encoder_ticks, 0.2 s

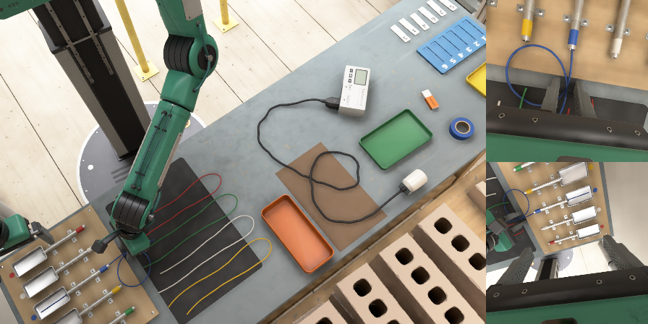R joints 20 42 -33 111 47 -101 39, 487 -296 253, 0 0 -100, 0 -100 0, 110. L joints 28 -3 -62 55 36 -56 -35, 503 -131 16, 5 -34 -94, -99 -15 0, 23. Torso joints 945. Base. Camera 947 32 1252, -38 16 -91, 46 89 -4
2273,2529,1676,3308,2579,897,2487,110,2368,2011,1346,2669,2457,1412,1651,23,945,0,0,2048

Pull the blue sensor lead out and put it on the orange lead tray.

2273,2529,1676,3307,2580,897,2487,110,2368,2010,1346,2668,2457,1414,1650,23,945,0,0,2048
